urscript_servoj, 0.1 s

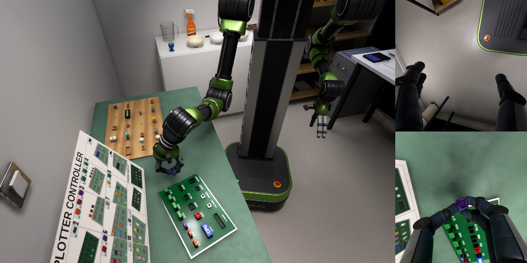R joints 18 21 96 -26 -89 -142, 578 -426 906, -2 3 -100, -47 88 3, 4, tips 0 -11 143, 12 15 147, -12 6 144. L joints 0 -52 138 0 -105 0, 164 221 791, 37 0 -93, -93 0 -37, 126, tips 0 75 145, 12 -74 147, -12 -74 147. Torso joints 603. Base. Camera 1067 -228 1594, -71 -13 -69, -14 99 -4
servoj([0.3075, 0.3689, 1.6801, -0.4492, -1.5447, -2.4731]) # right
rq_move(246) # right
set_thumb([0.000, -0.011, 0.143]) # right
set_index([0.012, 0.015, 0.147]) # right
set_middle([-0.012, 0.006, 0.144]) # right
servoj([0.0038, -0.9067, 2.4144, -0.0014, -1.8302, -0.0054]) # left
rq_move(0) # left
set_thumb([0.000, 0.075, 0.145]) # left
set_index([0.012, -0.074, 0.147]) # left
set_middle([-0.012, -0.074, 0.147]) # left
set_torso([0.603])
set_base([0.000, 0.000, 0.0000])

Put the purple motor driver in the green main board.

servoj([0.2389, 0.5032, 1.5931, -0.4872, -1.6631, -2.4135]) # right
rq_move(254) # right
set_thumb([0.000, 0.012, 0.130]) # right
set_index([0.012, -0.015, 0.131]) # right
set_middle([-0.012, -0.005, 0.139]) # right
servoj([0.0035, -0.9057, 2.4139, -0.0017, -1.8312, -0.0051]) # left
